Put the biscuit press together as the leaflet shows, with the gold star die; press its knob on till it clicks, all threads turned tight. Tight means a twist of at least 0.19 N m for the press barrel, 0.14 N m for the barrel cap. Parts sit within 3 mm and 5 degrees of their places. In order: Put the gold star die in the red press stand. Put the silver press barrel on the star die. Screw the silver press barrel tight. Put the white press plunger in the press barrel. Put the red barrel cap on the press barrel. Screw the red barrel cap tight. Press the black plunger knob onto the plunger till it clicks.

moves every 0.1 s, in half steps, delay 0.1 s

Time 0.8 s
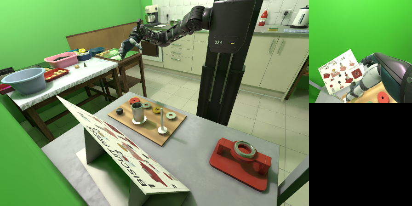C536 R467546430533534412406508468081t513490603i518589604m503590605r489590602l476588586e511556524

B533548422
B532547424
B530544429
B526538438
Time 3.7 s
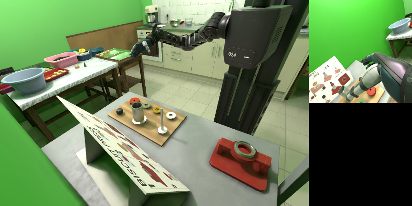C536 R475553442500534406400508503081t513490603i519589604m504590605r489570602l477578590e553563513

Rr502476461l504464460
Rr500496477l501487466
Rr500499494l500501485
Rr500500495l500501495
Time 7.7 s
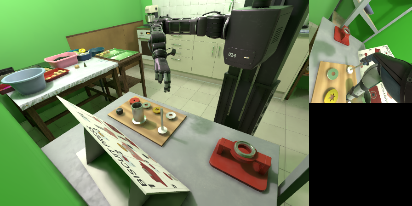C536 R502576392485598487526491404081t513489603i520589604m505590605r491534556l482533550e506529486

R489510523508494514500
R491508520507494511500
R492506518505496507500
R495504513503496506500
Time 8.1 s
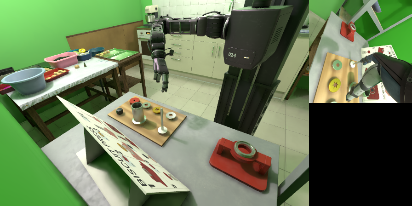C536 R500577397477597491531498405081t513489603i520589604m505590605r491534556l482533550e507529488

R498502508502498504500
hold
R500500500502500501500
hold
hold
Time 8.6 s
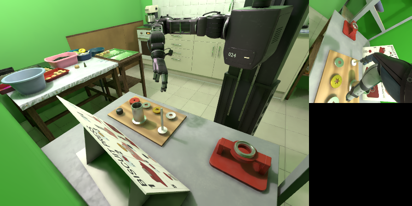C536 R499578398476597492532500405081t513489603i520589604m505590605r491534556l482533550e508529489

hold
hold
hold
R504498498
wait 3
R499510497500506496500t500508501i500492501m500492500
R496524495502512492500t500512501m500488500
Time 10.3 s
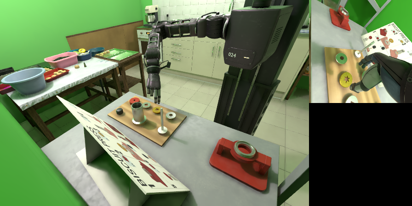C536 R494597397497600500500500400051t513510605i520574606m505573605r492534554l482533549e504535482

R501514498
Rt500497500i500501500
hold
hold
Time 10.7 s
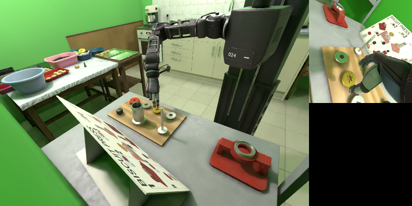C536 R494600396500600500496500400062t513502604i520577605m505577605r492534556l482533550e504536482

hold
R502514501
R502532501
R500548500
R501552498
R501546498
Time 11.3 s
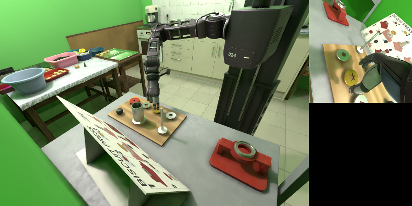C536 R494605397500600500496500400062t513502605i520577605m505577605r492534556l482533550e504538481

R503536499e496506491
R502520501e497500494
hold
R503500499
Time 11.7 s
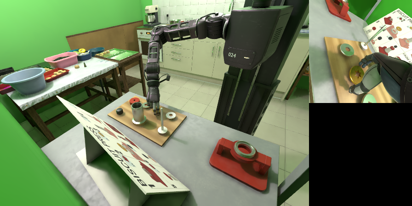C536 R494613397500600500496500400062t513502605i520577605m505577605r492534556l482533550e503540479

Rt500505500i500494500m500495500
hold
Ri500494500m500495500
Rt500504500i500494500m500495500
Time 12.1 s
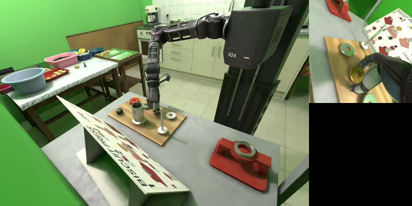C536 R494613397500600500496500400053t513506605i520571605m505572605r492534556l482533550e503540479

Rt500504500i500495500m500495500
Rt500504500i500495500m500495500
Rt500504500i500495500m500495500
Rt500499500i500501500m500495500
Rt500505500i500498500m500498500r500500499
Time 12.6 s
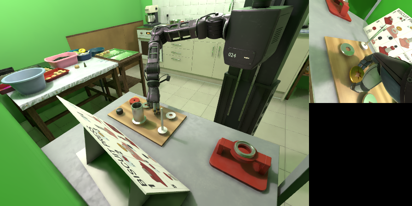C536 R494613397500600500496500400046t513508605i520567605m505566606r492534556l482533550e503540479

Rt501512499i500496500m500497499r500500498l500500498
Rt501518498i499492499m500495498r500500497
Rt501516498i499493499m500494498l501500498
Rt501516498i499491499m500491498r500500498l501501498
Rr500500498
Rr500500498l500500498
Rr500500498l500500498
R501486498498500499500
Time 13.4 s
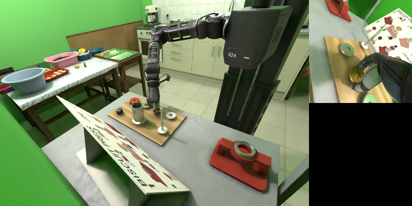C536 R494613397500600500496500400043t513510605i520566605m505566605r492534551l482534546e503540479

R501466498498498499500r500500498l500500498
R505436496500494500500
R510410490500492500500
R522396478500488500500m500493499r500501498l500501499
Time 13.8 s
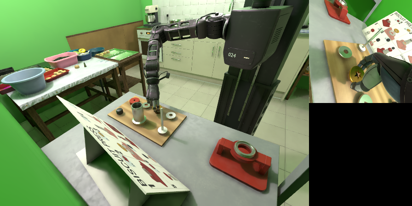C536 R494605396500600500499500400043t513510605i520566605m505566605r492533549l482534544e504536481

R534396465500486500500
R551408448502486501500
R566430434500486500500
R575454423500486500500e472480428
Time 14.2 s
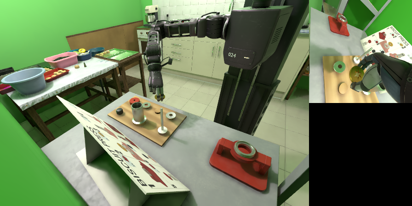C536 R501586389499600500507500400043t513510605i520566605m505566606r492534548l482535543e501532476

R581474415501488498500
R582490414500488500500
R585500413500490500500m500492498r500501499l500500499
R584502415500490500500
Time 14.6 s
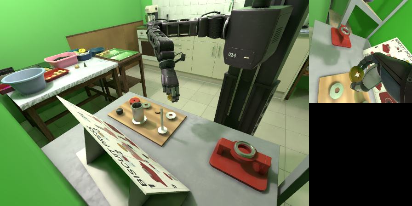C536 R516581373500600500516500401043t513510605i520566605m505566606r492534548l482535543e496530457

R587502414498490499500
R587504414498490499500
R584504415500490500500e512504384
R585502413499488502500e521502385
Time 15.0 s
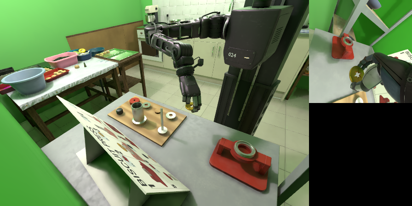C536 R531582358500600500521500402043t513510605i520566605m505566605r492535547l481535543e496532441

R584502415499490502500e528504389
R587502414498490499500e538510390
R586506416498490499500e545510394
R581498415497490501500
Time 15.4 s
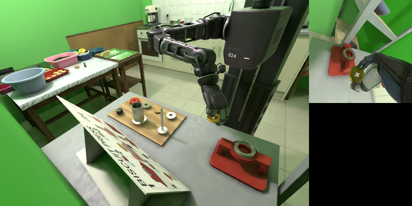C536 R547583342500600501528501404043t513510605i520566605m505566605r492535547l481535542e501533418

R580504417499490502500
R568508431500490500500
R548518454498492499500
R524520479
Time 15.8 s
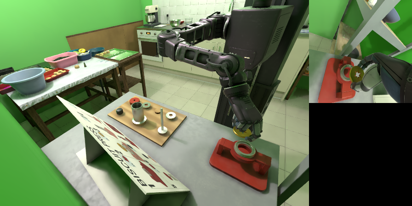C536 R563584325500600501535501407043t513510605i520566605m505566605r492535547l481535542e513535397

R508512493
hold
hold
hold
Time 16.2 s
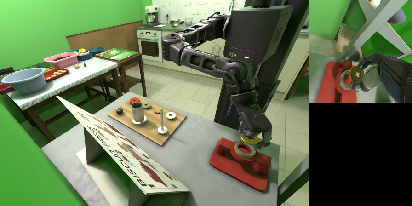C536 R565586323500600500536500407043t513510605i520566605m505566605r492535547l481535542e514536397

Rt500517498m500493498r499501500
hold
hold
hold
hold
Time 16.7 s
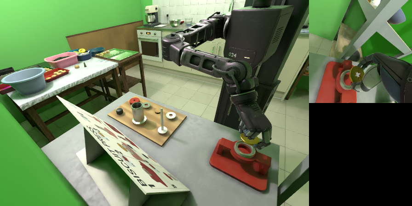C536 R565587323500600500536500407043t512511605i520566605m505566605r491536547l481535542e514537397

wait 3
R502500501
hold
hold
R502516501
R502532501
R502540501
R502536501
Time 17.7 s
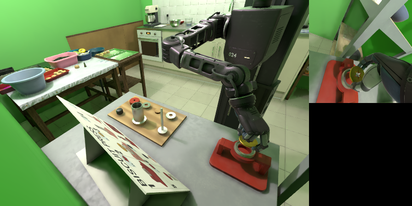C536 R565591323500600500536500407043t512511605i520566605m505566605r491536547l481535542e514539397

R502530501502500501500
R502524501t501512498i499494499m500494499
R503514499t500504500i500498500m500498500
Rt500499500i500501500m500501500
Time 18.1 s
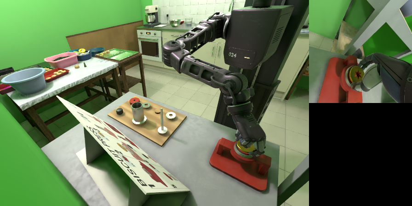C536 R565596323500600500536500407044t512510605i520566605m505566605r491536547l481535542e515543397

Rt500497500i500504500m500504500
Rt500496500i500506500m500506500
R502502501t500494500i500508500m500510500r500499504l500499503
Rt500496500m500511501r500499503
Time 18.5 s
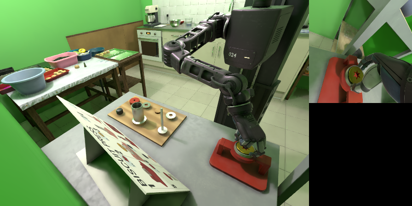C536 R565596323500600500536500407050t512506605i520570605m505568605r491536547l481535543e515543397

Ri500503500m500509501r500498506l501499505
Rt501500500m500501500r500500503l501500502
Rt501501500m500498500r500500503
Rl500500501
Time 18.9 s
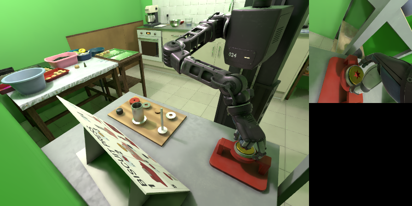C536 R565597323500600501536501407059t513504605i520575605m505575605r491535553l482534547e515543397

Rr500500502
hold
Rl500500501
R502488501t500497500i500503500m500503500r500500501l500500501
R502466501500498500500e493470500
R495438504499498502500m500502500r500499501l501500501
R485414510498498503500
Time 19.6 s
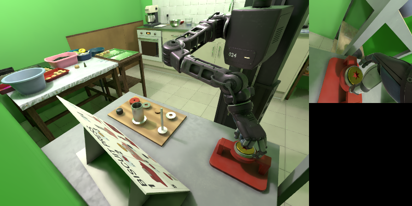C536 R565593323500600501537501407063t513502605i520577606m505577605r491535555l481533549e514538397

R466406522496498507500
R444414537496496511500
R427438550495496516500l500499501
R413460558493496519500
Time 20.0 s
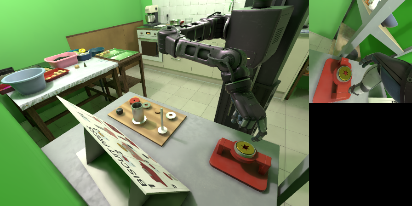C536 R556576328494600498539500408064t513501605i520578605m505578605r491534556l482533549e507527405

R407478561492496518500e455472590
R404486562492498518500
R404490562493498517500
R406490563496498514500
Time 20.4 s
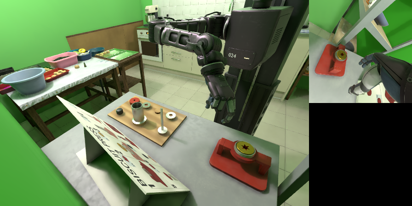C536 R540571339483598492540499409064t513501605i520578605m505578605r491534556l482532550e501524419

R404490562498496511500
R402490561
R400490560500498500500
R400488560502498497500e496502583
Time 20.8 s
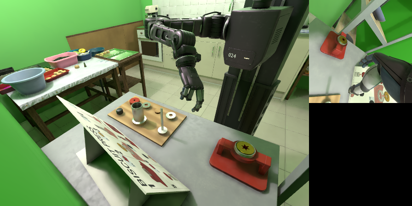C536 R520570351477597489542500409064t513501605i520578605m505578605r491534556l482532550e496524438

R400488560504498493500e500502572
R400488560507496488500e503502559
R400490560509496484500
R400488560510496483500
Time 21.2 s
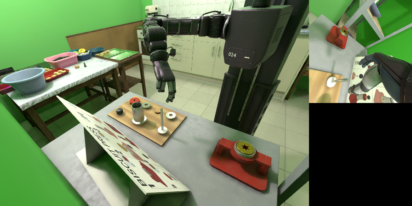C536 R500568363482598491544500410064t513501605i520578605m505578605r491534556l482532550e496524453

R399496559510498483500
R402508557510498483500
R415534550509496484500
R438562536506496490500
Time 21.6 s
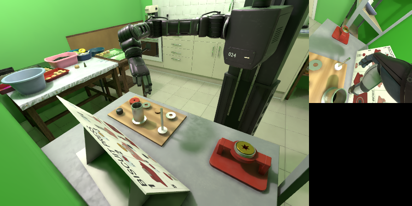C536 R478567376496600497546499411064t513501605i520578605m505578605r491534556l482532550e496528455

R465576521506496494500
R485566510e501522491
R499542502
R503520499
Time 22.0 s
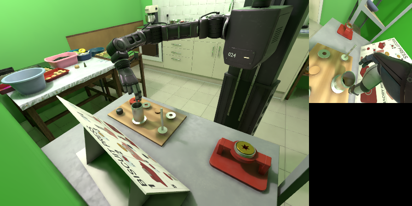C536 R471581380500600500548500412064t513501605i520578605m505578605r491534556l482532550e496533453

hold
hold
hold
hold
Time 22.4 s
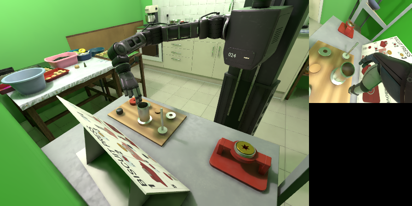C536 R471582380500600500548500412064t513501605i520578605m505578605r491534556l482532550e496534453

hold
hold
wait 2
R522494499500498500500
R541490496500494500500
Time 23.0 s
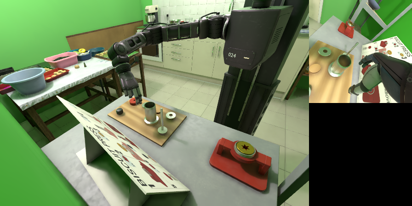C536 R471582380500600500548500412064t513501605i520578605m505578605r491534556l482532550e496534453

R563486495500492500500
R572488496500490500500
R562498497498492499500
R539512497498492499500
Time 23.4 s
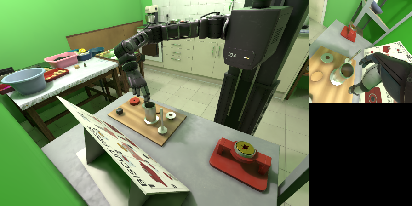C536 R482580379500600500552500414064t513501605i520578605m505578605r491534556l482532550e496533457

R517514498
hold
hold
hold
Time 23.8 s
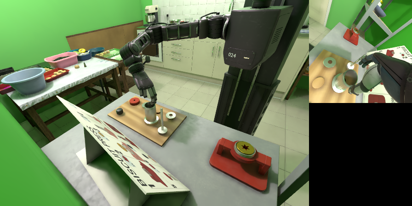C536 R486582379500600499555500416064t513501605i520578605m505578605r491534556l482532550e496534458

hold
R504516500
R504534500
R504548500502500501500
R503550499
